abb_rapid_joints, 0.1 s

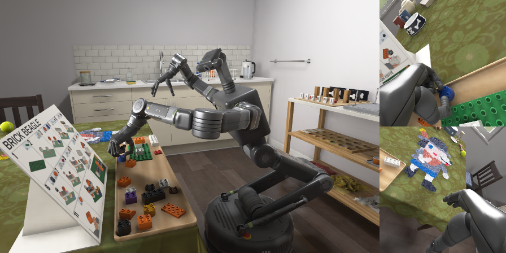R joints 146 62 -79 120 -86 99 -121, 473 -243 206, 0 0 -100, 100 0 0, 96, tips 15 -12 123, 21 106 124, 4 106 125, -13 107 122, -28 104 102. L joints 123 48 -95 96 63 -78 70, 668 255 22, 0 0 -100, -95 -31 0, 8, tips 17 -29 108, 18 -61 109, 7 -44 74, -9 -40 66, -22 -39 59. Torso joints 66. Base. Camera 507 1195 403, -13 -96 -27, -99 14 -2
T_ROB_R: MoveAbsJ [146.5,61.7,-78.5,120.1,-86.4,98.7,-121.5], vmax, fine, tool0;
T_ROB_R: g_MoveTo 96.0;
T_ROB_R: Set_thumb [15.0,-12.0,123.1];
T_ROB_R: Set_index [21.1,105.7,124.2];
T_ROB_R: Set_middle [4.0,106.3,125.3];
T_ROB_R: Set_ring [-12.5,106.7,121.6];
T_ROB_R: Set_little [-28.1,104.4,102.2];
T_ROB_L: MoveAbsJ [122.7,47.5,-94.6,96.5,63.2,-78.2,69.7], vmax, fine, tool0;
T_ROB_L: g_MoveTo 8.1;
T_ROB_L: Set_thumb [17.1,-29.2,107.6];
T_ROB_L: Set_index [17.8,-60.7,109.0];
T_ROB_L: Set_middle [6.6,-43.9,74.1];
T_ROB_L: Set_ring [-9.5,-40.0,65.9];
T_ROB_L: Set_little [-21.6,-39.1,59.1];
Set_torso [66.0];
Set_base [0.0,0.0,0.0];

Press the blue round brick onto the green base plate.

T_ROB_L: MoveAbsJ [122.7,47.6,-94.6,96.6,63.2,-78.2,69.7], vmax, fine, tool0;
T_ROB_L: g_MoveTo 0.0;
T_ROB_L: Set_thumb [18.1,-35.2,103.6];
T_ROB_L: Set_index [19.8,-53.7,104.0];
T_ROB_L: Set_middle [6.6,-43.9,71.1];
T_ROB_L: Set_ring [-9.5,-40.0,62.9];
T_ROB_L: Set_little [-20.6,-39.1,57.1];
